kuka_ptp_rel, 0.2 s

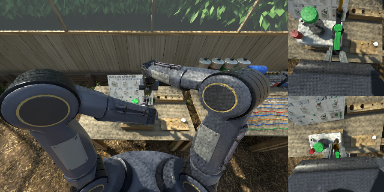R joints -44 32 -18 89 -14 60 35, 485 -23 325, 19 3 -98, -2 -100 -3, 20. L joints -51 30 0 124 -64 39 99, 369 -20 242, 50 -1 -86, -2 -100 0, 21. Torso joints 507. Base. Head 0 49. Camera 51 0 798, 66 0 -75, 0 -100 0

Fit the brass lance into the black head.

R: PTP_REL {A1 0.39, A2 0.63, A3 0.01, A4 0.76, A5 0.01, A6 -1.42, A7 0.02}
R: GRIP(0.4)
L: PTP_REL {A1 -0.09, A2 1.01, A3 -0.58, A4 0.21, A5 -1.27, A6 -0.93, A7 1.38}
L: GRIP(0.0)
